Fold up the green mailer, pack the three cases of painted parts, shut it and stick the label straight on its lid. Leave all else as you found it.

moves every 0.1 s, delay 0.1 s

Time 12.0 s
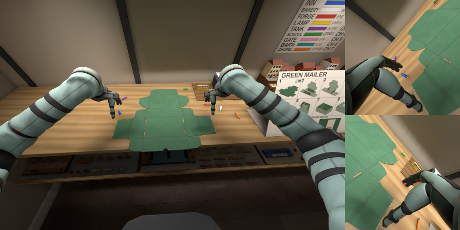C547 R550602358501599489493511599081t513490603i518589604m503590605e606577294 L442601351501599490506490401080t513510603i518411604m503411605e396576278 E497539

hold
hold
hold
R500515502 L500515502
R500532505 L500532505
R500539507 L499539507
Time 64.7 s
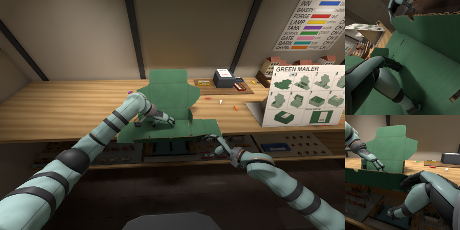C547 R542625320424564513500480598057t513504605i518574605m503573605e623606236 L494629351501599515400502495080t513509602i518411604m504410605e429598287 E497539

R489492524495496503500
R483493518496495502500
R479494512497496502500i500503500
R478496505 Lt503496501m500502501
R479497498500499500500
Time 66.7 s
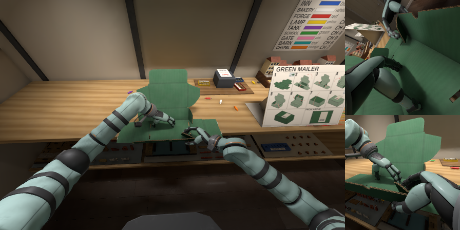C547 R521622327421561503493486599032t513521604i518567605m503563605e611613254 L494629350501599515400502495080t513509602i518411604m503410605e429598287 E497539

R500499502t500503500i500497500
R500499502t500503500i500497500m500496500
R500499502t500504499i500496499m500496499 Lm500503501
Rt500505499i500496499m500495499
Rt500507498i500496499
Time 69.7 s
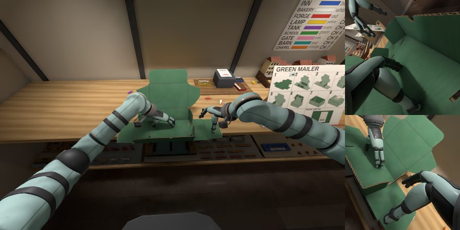C547 R543607338492600498456498590079t513494605i518585605m503585605e621571283 L494629350501599515400502495080t513509602i518411604m503410605e429598287 E497539

R476491493495505492500
R467492488492510495500
R461492485491513497500 Lt503497500
R459492484490514498500
R465493486491512498500
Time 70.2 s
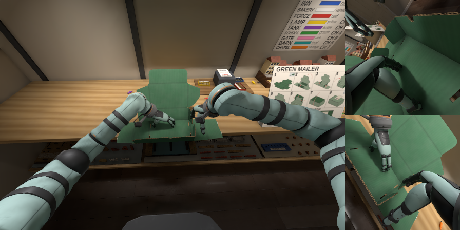C547 R530603333502599487469512594081t513490603i518588605m503590605e608567296 L494629350501599515400502495080t513509602i518411604m503410605e429598287 E497539

R482496493 Lt503497501m501504501
R496498498499502500500
hold
Lt503496501
hold
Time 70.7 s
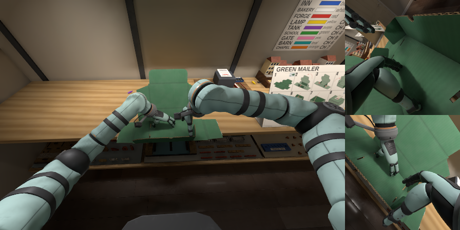C547 R520602328502598480480520596081t513490603i518588605m503590605e598562303 L494629350501599515400502494080t513510602i518411604m503411605e429598287 E497539

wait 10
Lt503497500
hold
hold
Lm500504502
hold
hold
Lt504496501
hold
hold
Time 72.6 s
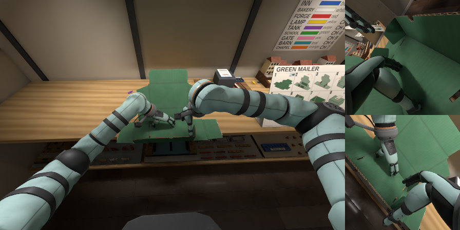C547 R521602329502598480480520596081t513490603i518588605m503590605e598562303 L494629350501599515400502495080t513509602i518411604m503410605e429598287 E497539

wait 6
Lm501504501
hold
R499506500
R498519499
R498528499
R498529499
R498528500
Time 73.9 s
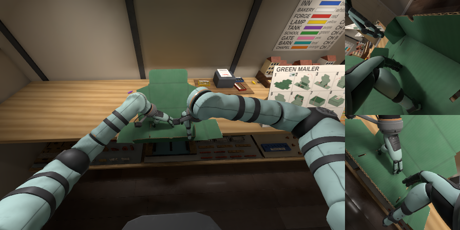C547 R520611328502598479480521596081t513490603i518588605m503590605e597569302 L494629350501599515400502495080t513509602i518411604m504410605e429598287 E497539

R500525503e499523495 Lt503496501
R500521505
R500517507
R499513509
R499508512
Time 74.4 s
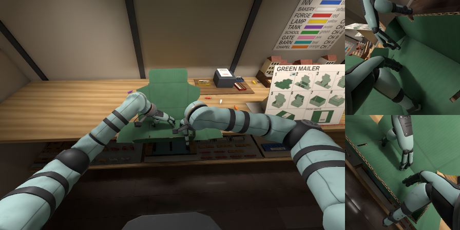C547 R519622330502598479480521596081t513490603i518588605m503590605e596577300 L494629350501599515400502494080t513509602i518411604m504410605e429598287 E497539

R500506511
R500507506 Lt504497500
R500509502
R500509501
R501509500 L496502499
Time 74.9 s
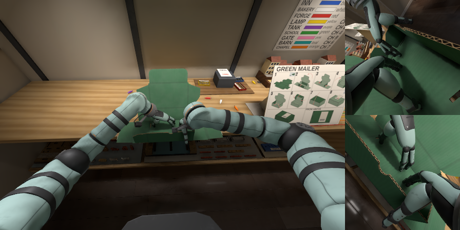C547 R519626334502598480480520596081t513488603i518588605m503589605e595579300 L494629350501599515400502494080t513509602i518411604m503410605e429598287 E497539

Rt500502501 L491491500499499501500t504497501
Rm501502501 L483479500t500491503i500510501m501507500
Rt500503501 L476472497500499500500t497493502m500509499
L470474494500498500500t497490502m499510499
Rt500504502m500503502 L467479493499496499500i500507501m499505500
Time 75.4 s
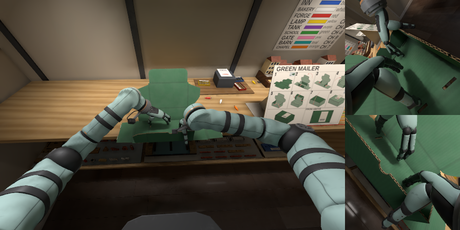C547 R519626335501598482480518596081t513488603i518588605m503588604e595580300 L487621349500599515400501493072t515502604i518418605m504417606e423595287 E497539

Rm500504501 L469484494498493499500t499496500m500505500
Rm501504502 L475488495498489499500t499495501i500506501m500502500
R501508500496499500500t500505502m501504501 L482492497498486499500t499501500i500501500
Rt500506502 L486495499499483498500t500495500i500503500m500502500
L488497499499482498500t501484499i499509500m500506500e489505488
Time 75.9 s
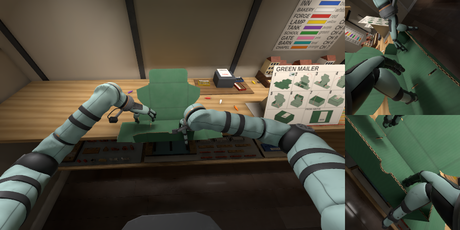C547 R519626335501598483479517596081t513488603i518588605m503589605e596580300 L473613346500599513403503477057t513495605i518426606m504424605e410592282 E497539

L488497499498482498500t500501500i500499500m500501500e490504489
L488497499498482498500i500498500e490502490
Rt499504501 L488497499499482498500e490501491
L488497499499482498500e490501491
L488497499498483498500e492501492
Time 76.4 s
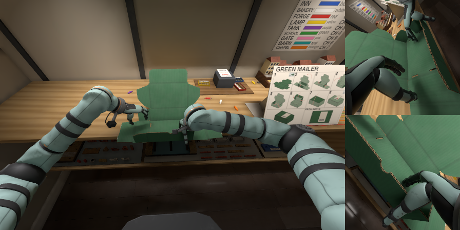C547 R519626335501599483479517596081t513489603i518588605m503589606e596580300 L466612345499599511417506445055t513494605i518427606m504426605e403594276 E497539

Rm502503500 L491498500498486498500
L496499501
hold
R500508501t501504501
hold
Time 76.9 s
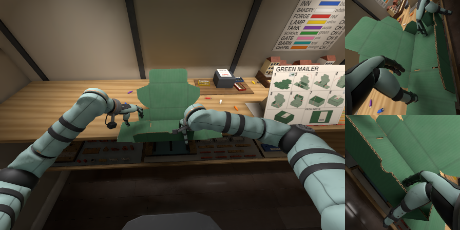C547 R519626335501599483479517596081t512490603i518588605m503590605e595580300 L462611344500600509429507430057t512496605i518426606m504426605e401595273 E497539

hold
Rt500502500
Rt500501499m502501501 L500500502
Rt499500499m502500501
Rt499499499
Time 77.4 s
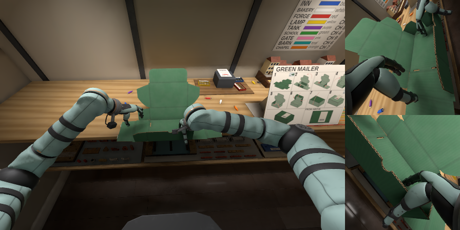C547 R519626335501599483479517596081t513488601i518588605m503592605e595580300 L462611344500600509429506430057t512496605i518426606m504426605e401595274 E497539

Rt499498499m502499501
Rt499499499
Rm502499502 L500500501500499500500
Rm502499502 L497499501498494497500
Rt499502501 L493498501496490493500
L492499501495489490500
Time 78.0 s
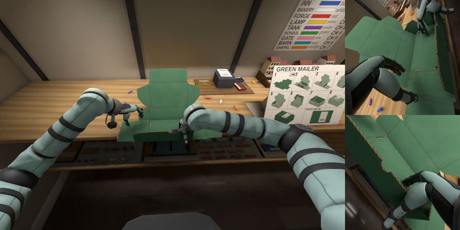C547 R519626335502599483479517596081t513484599i518588605m503591605e595580300 L461611344503600507434507425057t512496605i518426606m504426605e400595272 E497539

Rt498502501m502499502 L493500502494489488500
Rm502498502 L493501503493490487500
L493500503493491486500
L494501503493491486500
L494501503493491486500
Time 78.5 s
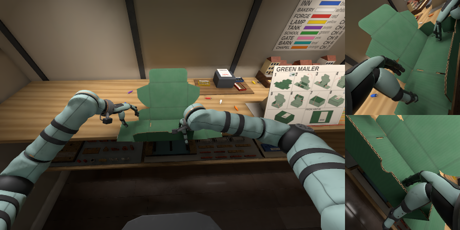C547 R519626335502599483479517596081t512485600i518588605m503590605e595580300 L458611345524597499450511414057t512496605i518426606m504426605e399597268 E497539

L494501502493491486500
Rt500501500 L494502502494490486500
L494502503494490486500
Rm502498501 L494501502493491486500
Rt500502501 L494501502493491486500
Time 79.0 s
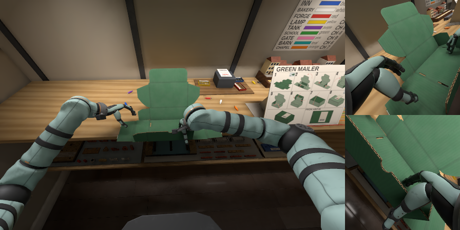C547 R519626335502599483480517596081t512484599i518588605m503590605e595580300 L455612346550586494469511405057t512496605i518426606m504426605e398601264 E497539

L494502502493491486500e504511491
L494502502493491486500
L495502502493491486500
Rm502497502 L495502503494491486500
L495503505494491486500
